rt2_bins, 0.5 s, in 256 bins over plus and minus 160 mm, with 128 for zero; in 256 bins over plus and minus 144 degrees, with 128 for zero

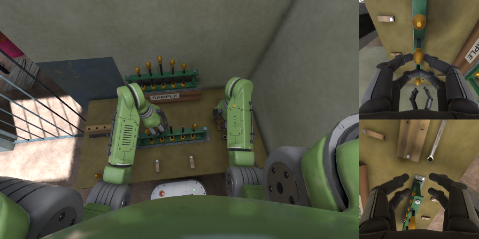R 409 -250 160, -1 1 -100, -95 -31 0, 40, tips 18 -28 147, 18 28 146, -18 28 146, -18 -28 146. L 393 37 212, 0 -29 -96, 100 -1 0, 18, tips 18 15 147, 18 -19 146, -18 -6 143, -18 6 143. Base. Camera 93 -7 887, 43 -5 -90, -11 -99 0

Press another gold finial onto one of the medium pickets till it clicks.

0 128 128 128 128 128 128 174 128 128 128 128 128 128 128 128 128 128 128 128 128 128 122 128 128 128 250 128 115 118 128 145 112 128 145 114 128 111 114 128 128 128
